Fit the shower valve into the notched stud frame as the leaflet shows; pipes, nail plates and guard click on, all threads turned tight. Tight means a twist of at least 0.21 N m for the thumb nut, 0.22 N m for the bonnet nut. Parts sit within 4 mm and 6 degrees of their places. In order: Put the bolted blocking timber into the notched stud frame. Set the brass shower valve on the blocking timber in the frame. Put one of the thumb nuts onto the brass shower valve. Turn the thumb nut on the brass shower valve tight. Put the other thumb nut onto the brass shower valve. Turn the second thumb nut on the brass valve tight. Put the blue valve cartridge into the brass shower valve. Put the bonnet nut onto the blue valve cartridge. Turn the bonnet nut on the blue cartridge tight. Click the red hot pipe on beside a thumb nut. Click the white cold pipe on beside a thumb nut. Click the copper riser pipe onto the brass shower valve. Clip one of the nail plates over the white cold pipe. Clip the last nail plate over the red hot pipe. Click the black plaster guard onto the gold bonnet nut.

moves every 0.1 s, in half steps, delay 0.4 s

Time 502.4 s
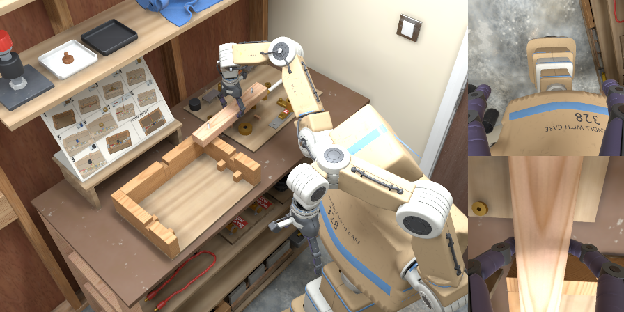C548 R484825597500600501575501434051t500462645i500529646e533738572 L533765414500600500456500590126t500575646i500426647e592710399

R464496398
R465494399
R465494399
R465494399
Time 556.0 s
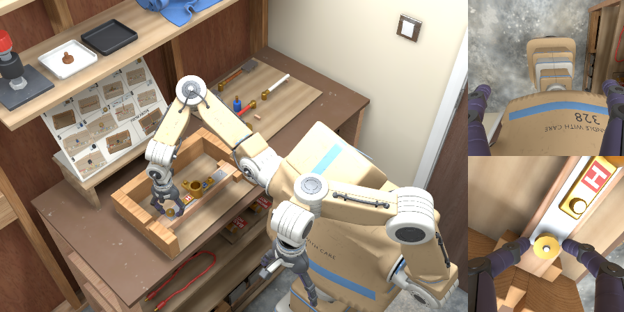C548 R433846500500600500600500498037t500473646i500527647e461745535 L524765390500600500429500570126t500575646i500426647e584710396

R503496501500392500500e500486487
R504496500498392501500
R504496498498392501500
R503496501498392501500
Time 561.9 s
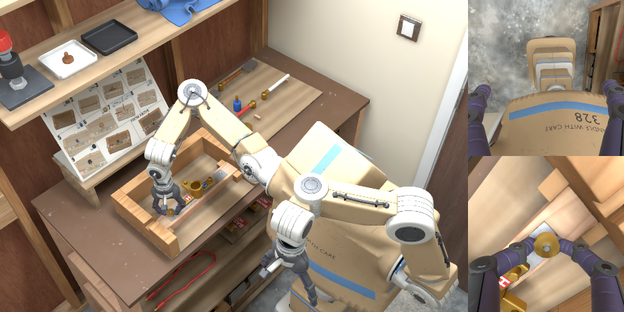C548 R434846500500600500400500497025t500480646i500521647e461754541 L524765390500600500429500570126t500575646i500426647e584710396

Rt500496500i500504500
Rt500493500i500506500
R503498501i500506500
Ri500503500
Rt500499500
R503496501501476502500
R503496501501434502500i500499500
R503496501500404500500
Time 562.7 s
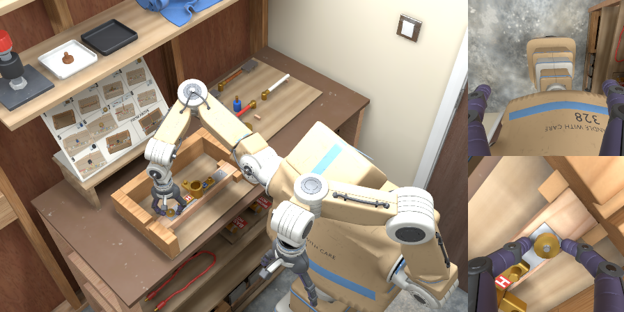C548 R434846500500600500400500497037t500473646i500527647e461754541 L524765390500600500429500570126t500575646i500426647e584710396

R503496501500396500500e501486493
R503496501500392500500
R504496500500392500500
R504498498500394500500
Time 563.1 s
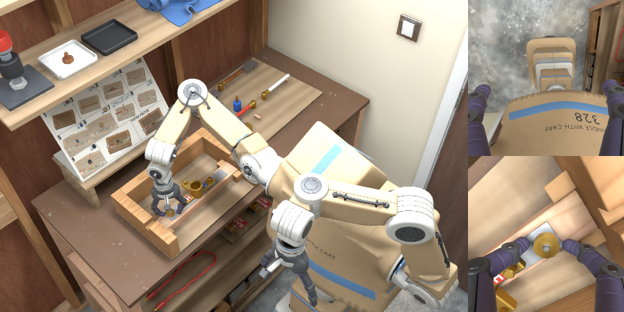C548 R433846500500600500406500467038t500473646i500527647e461753540 L524765390500600500429500570126t500575646i500426647e584710396

R503498501500392500500
R503496501500394500500
R504496500500394500500
R504496498500394500500
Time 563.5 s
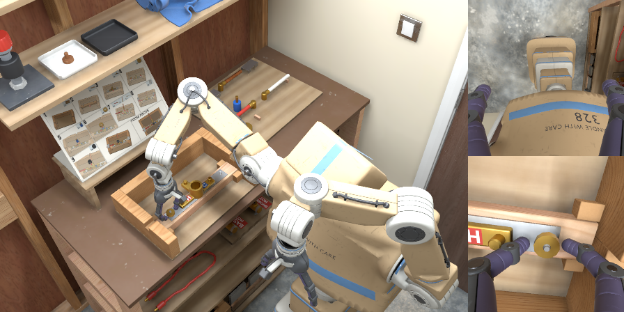C548 R434846500500600500457500410037t500473646i500526647e461750539 L524765390500600500429500570126t500575646i500426647e584711396

R502496499500394500500e499486489
R503496501500394500500
R504498500500392500500
R503496501500394500500
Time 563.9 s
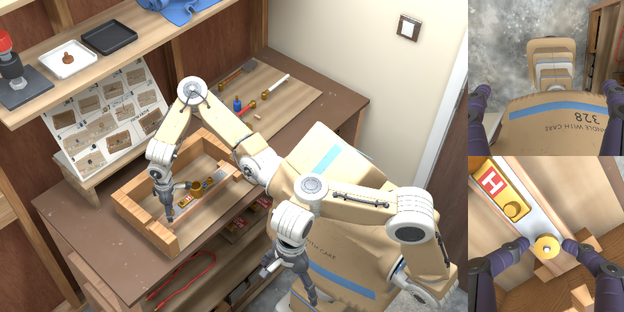C548 R434846500500600500533500406037t500473646i500526647e461749538 L524765390500600500429500570126t500575646i500426647e584711396

R503496501500394500500
R503496501500392500500
R504498498498392501500
R504496498498392501500
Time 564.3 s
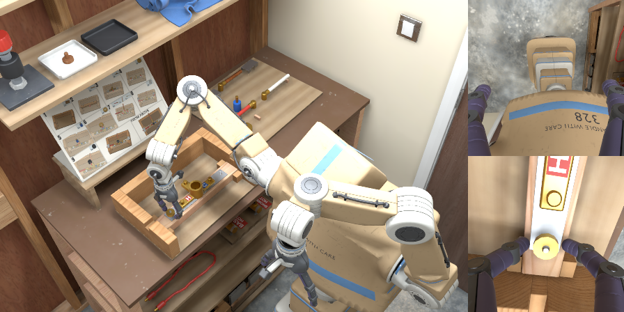C548 R434846500500600500590500456037t500473646i500526647e462746536 L524765390500600500429500570126t500575646i500426647e584711396

R503496501500392500500e499486487
R503496501500394500500
R502496499500392500500
R503498501500394500500i500502500
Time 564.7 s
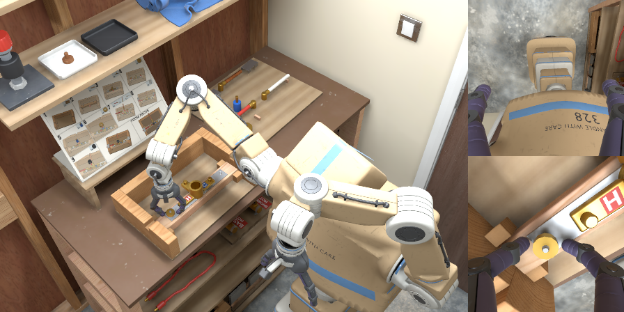C548 R434846500500600500594500533037t500473646i500526647e462744535 L524765390500600500429500570126t500575646i500426647e584711396

R503498501498392501500
R503496501498394501500
R504496500500392500500
R504496500500408500500
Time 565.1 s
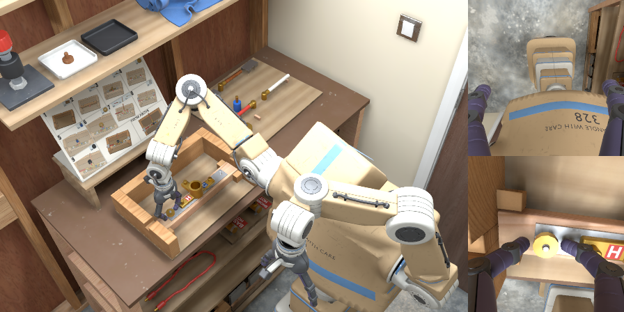C548 R433846500500600500544499590036t500473646i500526647e462741532 L524765390500600500429500570126t500575646i500426647e584711396

R502496499500440500500
R500496500500466500500
hold
hold
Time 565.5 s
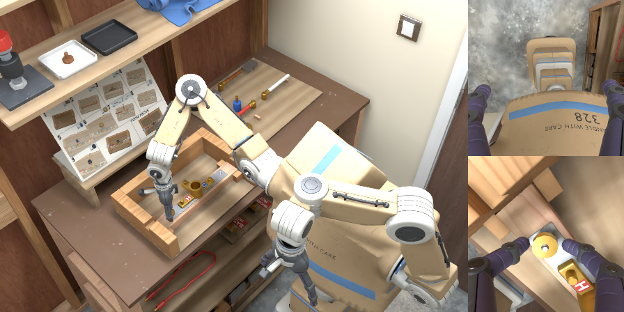C548 R434846500500600500468500595038t500473646i500527647e462739531 L524765390500600500429500570126t500575646i500426647e584711396

hold
Rt500506500i500494500
hold
Rt500506500
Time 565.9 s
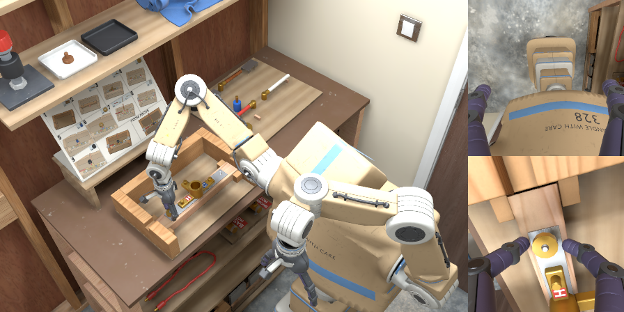C548 R433846500500600500449500586038t500473646i500527647e462739530 L524765390500600500429500570126t500575646i500426647e584711396

Rt500501500i500494500
Ri500494500
Rt500505498i500495498
Rt500511496i500488495
Rt500517494i500481492
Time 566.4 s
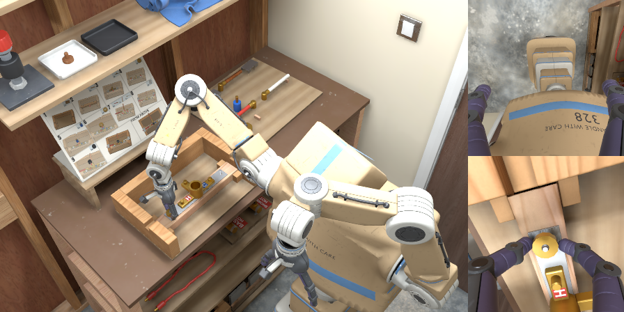C548 R433846500500600500449500586028t500477647i500521647e462739530 L524765390500600500429500570126t500575646i500426647e584711396

R504498500501524502500i500480492
R504496500501566502500i500480492
R503496501500598500500e498506505
R503496501500606500500
R503496501501610502500
R503496501501612502500
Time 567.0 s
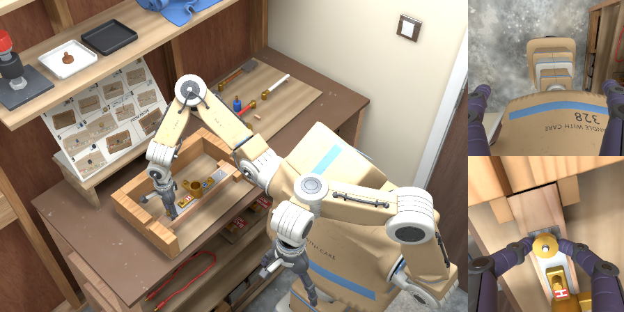C548 R433846500500600501461499592024t500479646i500520646e462739531 L524765390500600500429500570126t500575646i500426647e584711396

R503496501500612500500
R503496501500610500500
R503496501501610502500
R503496501501610502500
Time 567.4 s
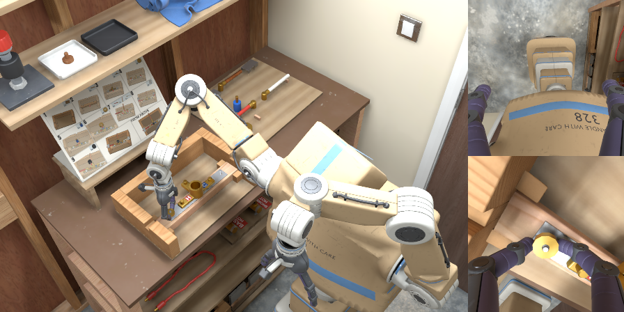C548 R433846500500600500536500593024t500479646i500520646e462741533 L524765390500600500429500570126t500575646i500426647e584710396

R503496501500612500500
R503496501500608500500
R503496501500608500500e496508502
R502498499500610500500
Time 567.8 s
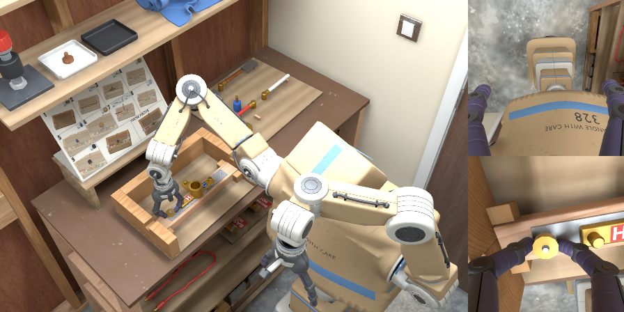C548 R433846500500600500593500538024t500479646i500520646e462744535 L524765390500600500429500570126t500575646i500426647e584711396

R503498501500610500500
R503496501500610500500
R503496501500608500500
R503496501502610499500
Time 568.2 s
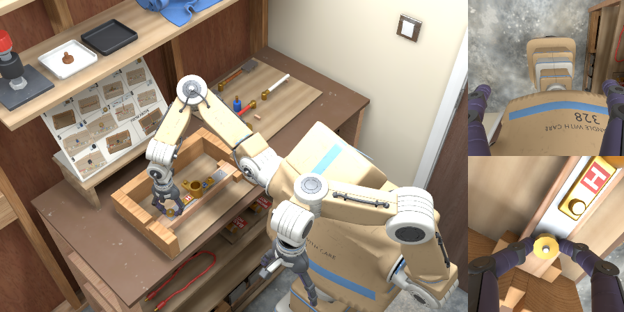C548 R433846500500600500592500460023t500480646i500520646e461746537 L524765390500600500429500570126t500575646i500426647e584710396

R503496501502610499500
R503498501501608502500i500478491
R503496501501608502500
R503496501500608500500
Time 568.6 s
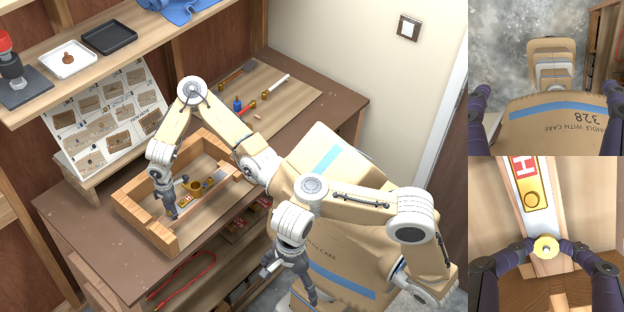C548 R433846500500600500534500406023t500480646i500520646e461749538 L524765390500600500429500570126t500575646i500426647e584710396

R503498501500612500500e498508501
R503496501500610500500
R503496501500610500500
R503498501500608500500
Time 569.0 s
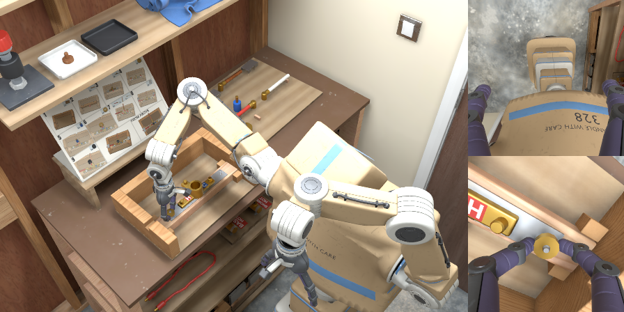C548 R433846500500600500457500410023t500480646i500520646e461752540 L524765390500600500429500570126t500575646i500426647e584710396

R503496501501586502500
R504496500501544502500
hold
hold
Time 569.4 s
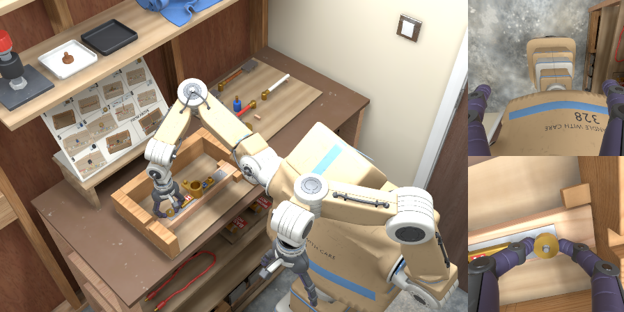C548 R433846500500600500405500468023t500480646i500520646e461754540 L524765390500600500429500570126t500575646i500426647e584711396

Rt500510496i500484494
Rt500503499i500494498
Rt500499500i500501500
Rt500497500i500503500
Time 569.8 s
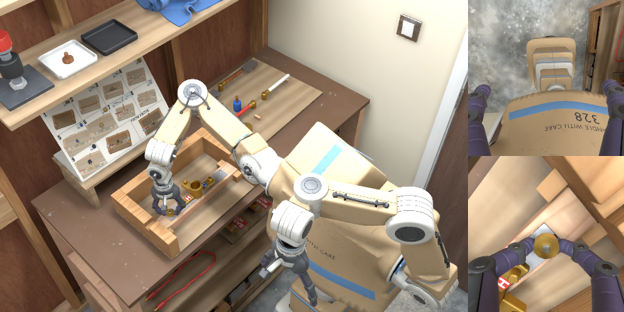C548 R433846500500600500400500497023t500480646i500520646e461754541 L524765390500600500429500570126t500575646i500426647e584711396

Rt500495500i500504500
Rt500494500i500505500
Rt500496500
Ri500502500
R503498501500492500500
R503496501500456500500
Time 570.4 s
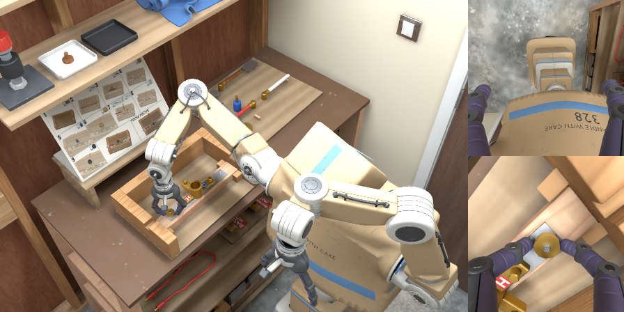C548 R433846500500600500400500497033t500475646i500525647e461754541 L524765390500600500429500570126t500575646i500426647e584711396

R503496501500416500500
R502496499500394500500
R502498499500390500500
R502496499500388500500
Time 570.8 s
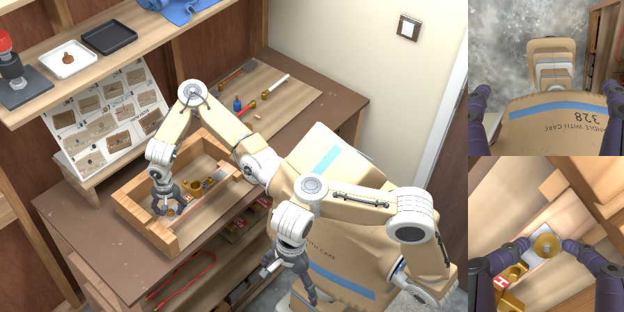C548 R433846500500600500401500484037t500473646i500527647e461754540 L524765390500600500429500570126t500575646i500426647e584711396

R504496500500390500500e500484491
R504496500500388500500
R503496501500390500500
R503498501500392500500
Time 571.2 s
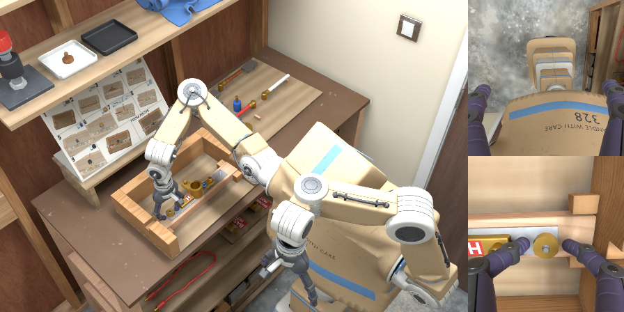C548 R433846500500600500442500419037t500473646i500527647e461752540 L524765390500600500429500570126t500575646i500426647e584711396

R503498501500392500500
R504496500500390500500
R504496500500390500500
R504496498500390500500
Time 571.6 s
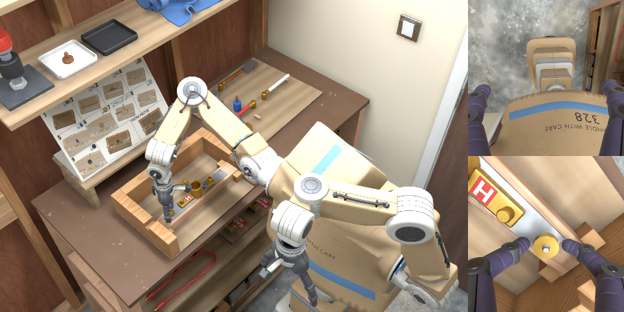C548 R433846500500600500520500402037t500473646i500527647e461749538 L524765390500600500429500570126t500575646i500426647e584711396

R502496499500390500500
R503496501500390500500e499484489
R503496501500388500500
R503496501500390500500
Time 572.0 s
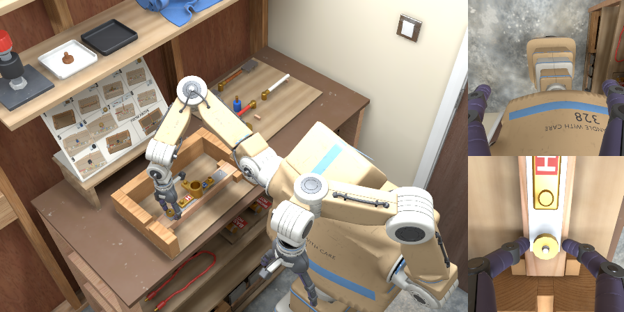C548 R433846500500600500584500446037t500473646i500527647e461747537 L524765390500600500429500570126t500575646i500426647e584711396

R503496501500392500500
R504498498498390501500
R504498498498388501500
R503496501500388500500
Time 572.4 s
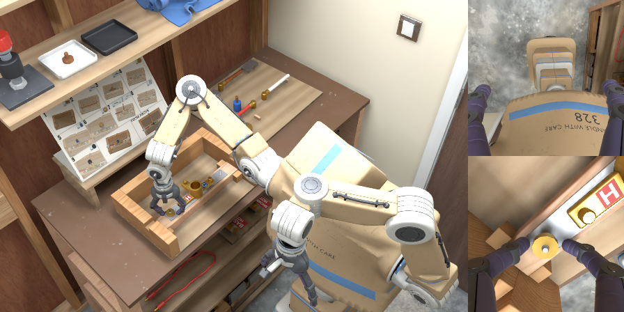C548 R433846500500600501597500524037t500473646i500527647e461744535 L524765390500600500429500570126t500575646i500426647e584710396

R503496503500390500500
R503496501500390500500
R503496501500390500500e500486485
R504496498500390500500
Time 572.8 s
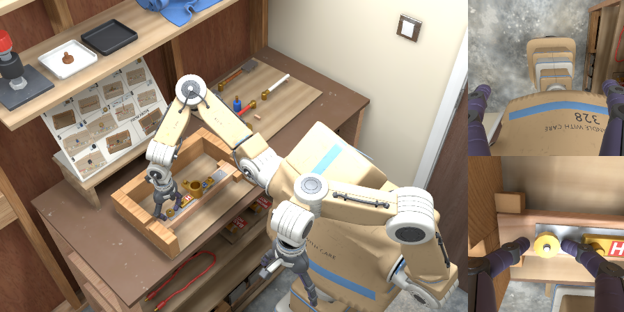C548 R433846500500600501549500587036t500473646i500526646e462742533 L524765390500600500429500570126t500575646i500426647e584710396

R504498500500396500500
R503498501500420500500
R503496501498450501500
R503496501498478501500
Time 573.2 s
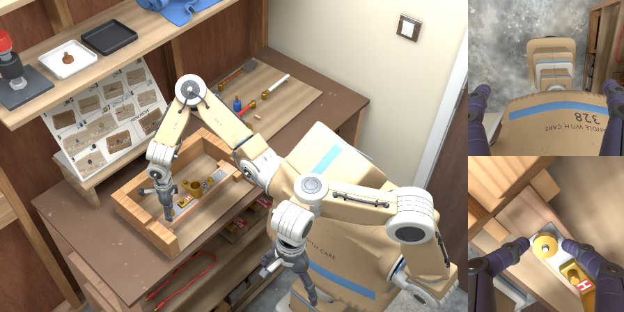C548 R433846500500600501471499596037t500473646i500526646e462739530 L524765390500600500429500570126t500575646i500426647e584711396

R503496501
hold
R502496499500500500500
hold
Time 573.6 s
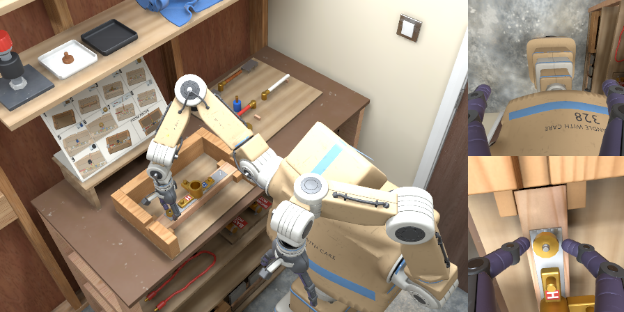C548 R433846500500600500435500576037t500473646i500526646e462738530 L524765390500600500429500570126t500575646i500426647e584711396

Rt500505500i500495500
hold
hold
Rt500505500i500495500
Rt500505500i500495500
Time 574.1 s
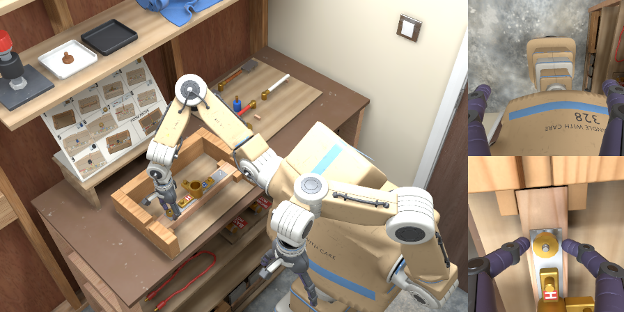C548 R433846500500600500435500576037t500473646i500526646e462738530 L524765390500600500429500570126t500575646i500426647e584711396

Rt500499500i500495500
Rt500503499i500495499
R503498501t500509497i500487495
Rt500515495i500481492
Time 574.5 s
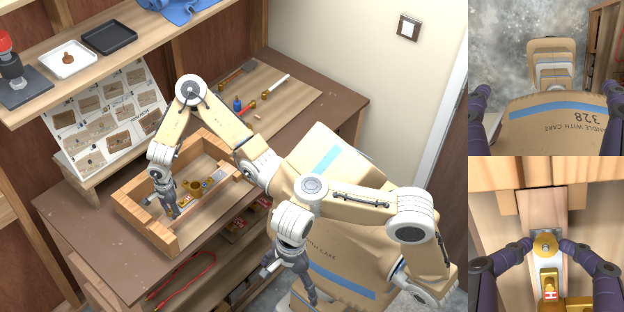C548 R433846500500600500435500576026t500478646i500521647e462738530 L524765390500600500429500570126t500575646i500426647e584711396

Rt500515494i500480491
R504496500500506500500t500516494i500480492
R503496501500542500500
R503496501500582500500
R503496501500602500500
R503496501501604502500
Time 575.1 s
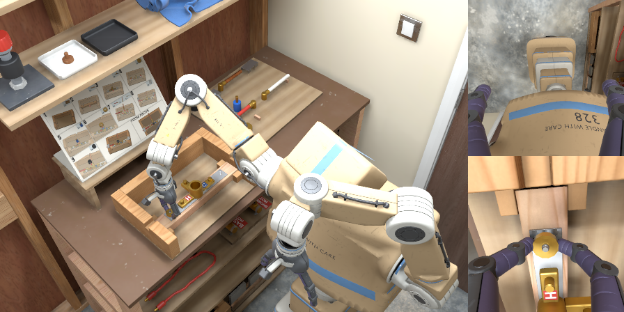C548 R433846500500600500435500576022t500480646i500519646e462738530 L524765390500600500429500570126t500575646i500426647e584711396

R503496501501606502500
R503496501500604500500
R503496501500604500500e496506502
R503496501500604500500
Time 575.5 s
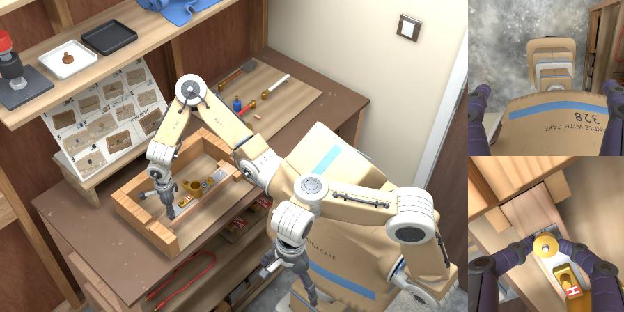C548 R433846500500600500488500599022t500480646i500519646e462740532 L524765390500600500429500570126t500575646i500426647e584711396

R503496501500604500500
R503498501500606500500
R503496501500606500500
R503496501500606500500
